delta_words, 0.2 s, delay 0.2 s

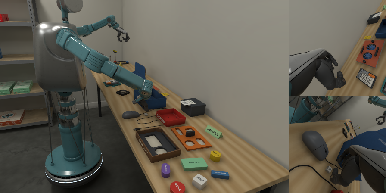R 19 515 1058, 29 95 16, -39 -4 92, 12, tips 18 28 107, 18 66 108, 6 43 74. L -186 195 1773, 3 100 0, -100 3 0, 12, tips 18 -28 106, 17 -66 108, 7 -43 74. Base. Camera 1358, 1 38 93, 100 -3 0

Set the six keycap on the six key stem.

R right 7 down 23 away 1 tipaway 0t500500500i500500500m500500500 L right 0t500500501i500501500m500500500
